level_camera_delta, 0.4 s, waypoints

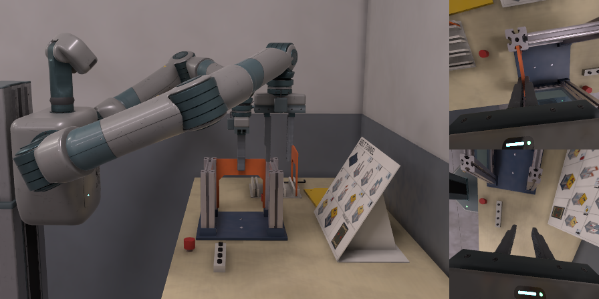R 140 302 1411, 0 100 0, 100 0 0, 42. L 54 406 1747, 0 100 -1, -1 -1 -100, 5. Base. Camera 580, 0 20 98, 100 0 0

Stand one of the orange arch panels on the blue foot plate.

R500500500500500500500 L500501500501500498525 B501500500
